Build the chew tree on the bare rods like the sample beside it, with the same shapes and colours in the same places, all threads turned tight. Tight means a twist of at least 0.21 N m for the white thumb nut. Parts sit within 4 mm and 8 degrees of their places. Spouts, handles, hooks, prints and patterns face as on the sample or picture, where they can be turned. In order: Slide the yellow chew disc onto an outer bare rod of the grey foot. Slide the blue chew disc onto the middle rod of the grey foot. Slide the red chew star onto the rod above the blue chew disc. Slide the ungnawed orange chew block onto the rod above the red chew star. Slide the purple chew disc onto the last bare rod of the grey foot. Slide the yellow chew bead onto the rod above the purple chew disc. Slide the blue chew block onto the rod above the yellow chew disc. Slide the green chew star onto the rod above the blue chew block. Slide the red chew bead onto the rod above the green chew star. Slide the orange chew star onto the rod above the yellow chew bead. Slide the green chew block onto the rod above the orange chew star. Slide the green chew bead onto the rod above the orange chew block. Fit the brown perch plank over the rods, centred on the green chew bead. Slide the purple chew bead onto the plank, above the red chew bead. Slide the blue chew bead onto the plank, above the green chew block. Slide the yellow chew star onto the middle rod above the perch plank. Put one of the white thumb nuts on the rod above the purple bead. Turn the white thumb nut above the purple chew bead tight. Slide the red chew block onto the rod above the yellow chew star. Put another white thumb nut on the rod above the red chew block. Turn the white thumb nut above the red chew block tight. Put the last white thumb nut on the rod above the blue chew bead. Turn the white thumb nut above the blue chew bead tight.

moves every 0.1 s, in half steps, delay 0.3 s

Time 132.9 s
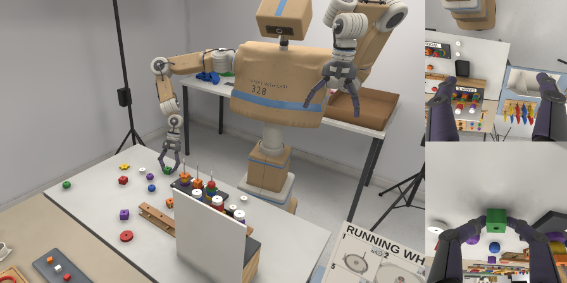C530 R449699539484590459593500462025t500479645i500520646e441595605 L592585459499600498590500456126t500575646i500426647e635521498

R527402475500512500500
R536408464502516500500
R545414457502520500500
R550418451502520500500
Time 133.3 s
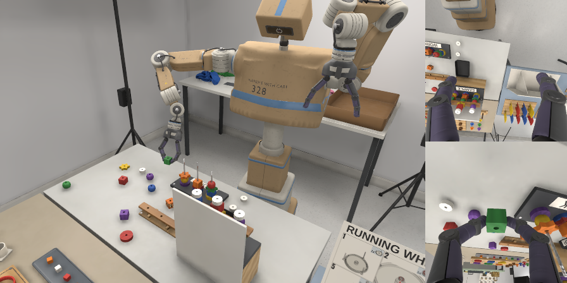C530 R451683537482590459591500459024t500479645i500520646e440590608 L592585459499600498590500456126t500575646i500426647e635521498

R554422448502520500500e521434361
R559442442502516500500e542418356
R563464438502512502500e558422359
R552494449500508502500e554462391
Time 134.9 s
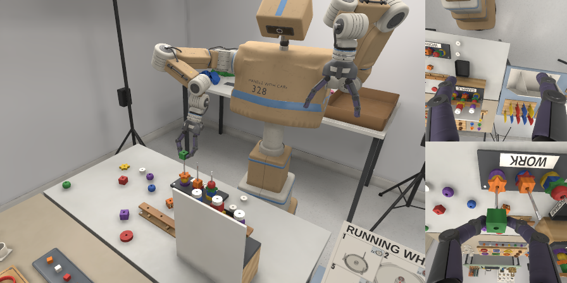C530 R472665515474590465580500440024t500479645i500520646e450573560 L592585459499600498590500456126t500575646i500426647e635521498

R502562502
R502538502
R502514502
hold
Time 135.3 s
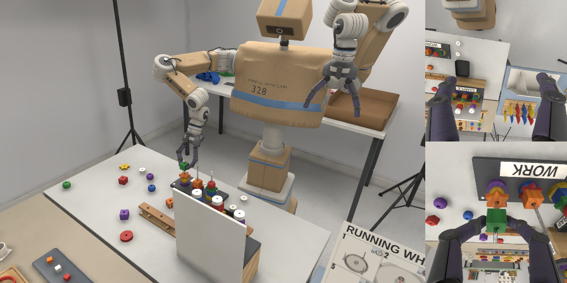C530 R472682515473590465580501440024t500479645i500520646e450588558 L592585459499600498590500456126t500575646i500426647e635521498

hold
hold
R502494502t500507498i500489497
Rt500499500i500499500
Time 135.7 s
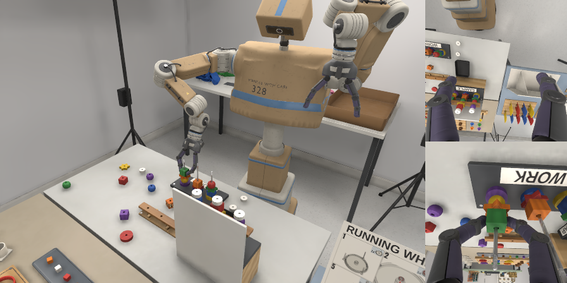C530 R472685515474590465580500440024t500479645i500520646e450590559 L592585459499600498590500456126t500575646i500426647e635521498

R502494502t500498500i500502500
R502492502t500496500i500504500
R502486500t500494500i500507500e501486494
R502480500t500494500i500507500
R502470502i500504500
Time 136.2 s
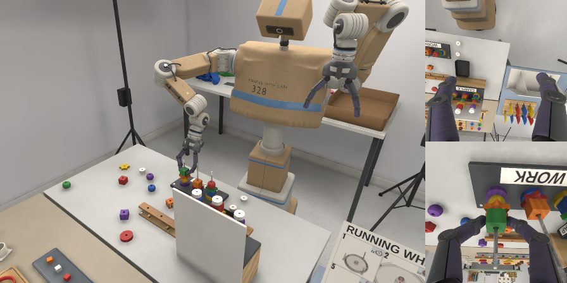C530 R472685515474590465580500440028t500477646i500522647e450589559 L592585459499600498590500456126t500575646i500426647e635521498

R502458502i500502500
R502446502
R500430502
R494414503
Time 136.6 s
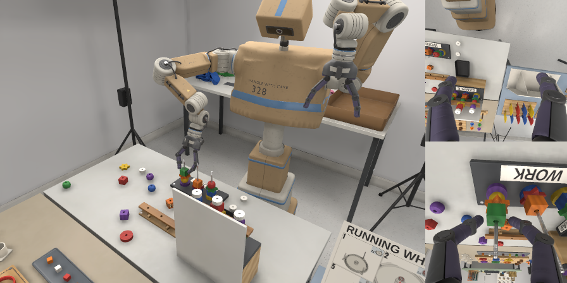C530 R472681515474590464580500440041t500471646i500528647e450586559 L592585459499600498590500456126t500575646i500426647e635521498

R481404510
R453426525e472452571
R425460538e459484604
R413506545e457524614
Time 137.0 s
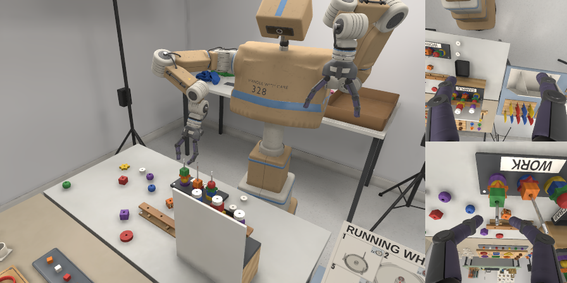C530 R471668515474590464580500440042t500471646i500529647e449577561 L592585459499600498590500456126t500575646i500426647e635521498

R417536543e467544601
R442548530500500500500
R470544517
R489528507
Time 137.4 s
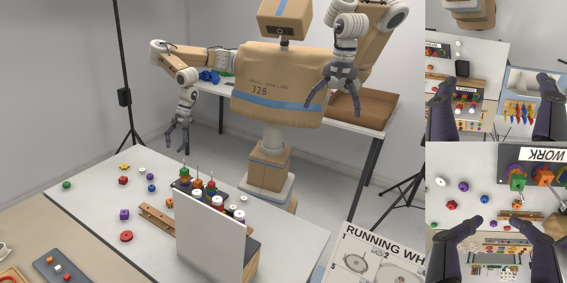C530 R458659522474590465580500440042t500471646i500529647e442573580 L592585459499600498590500456126t500575646i500426647e635521498

hold
hold
R504496502
hold
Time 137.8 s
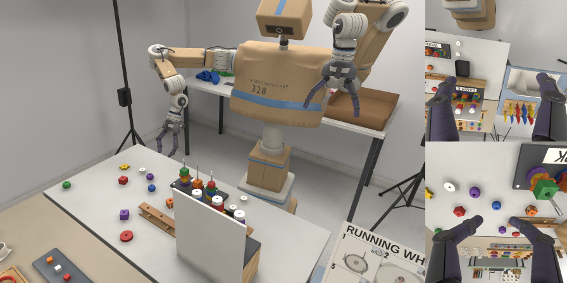C530 R449669526474590465580500440042t500471646i500529647e440580590 L592585459499600498590500456126t500575646i500426647e636520498

hold
B500497503
B499489513
B497476527
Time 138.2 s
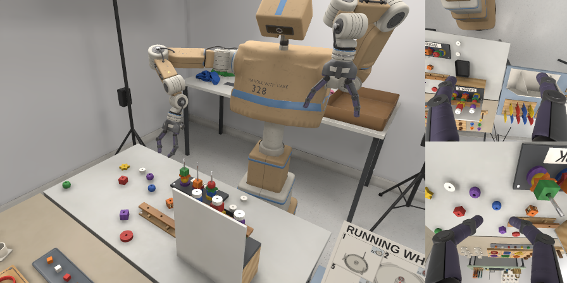C530 R449669526474590465580500440042t500471646i500529647e440580590 L592585459499600498590500456126t500575646i500426647e636520498

B496464540
B496453551
B496447558
B496444562
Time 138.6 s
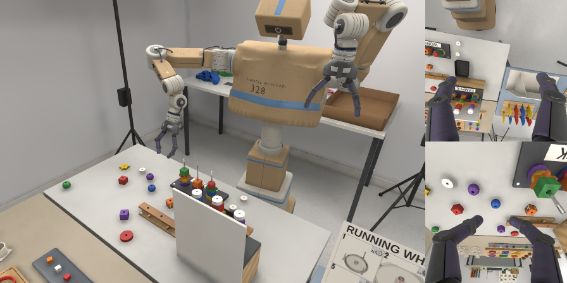C530 R447668523475590464583500444042t500471646i500529647e431580586 L593586462498600498592501460126t500575646i500426647e633520507

B496445561
B496449557
B496456550
B496464540
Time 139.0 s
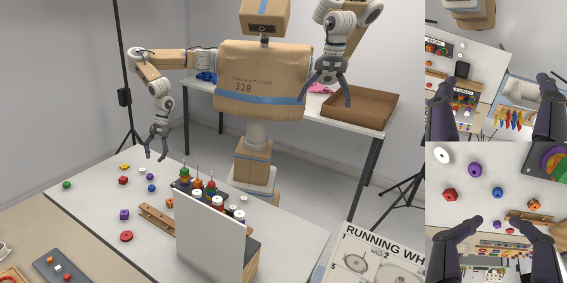C530 R437669513482590460591500459042t500471646i500529647e412580571 L590585478499600497597500476126t500575646i500426647e623520528

B497476526
hold
hold
hold
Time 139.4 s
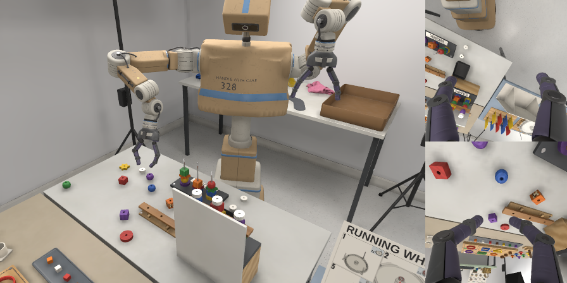C530 R431669504487590458596500471042t500471646i500529647e401580561 L588585488500600497599500488126t500575646i500426647e617520539

hold
hold
hold
hold
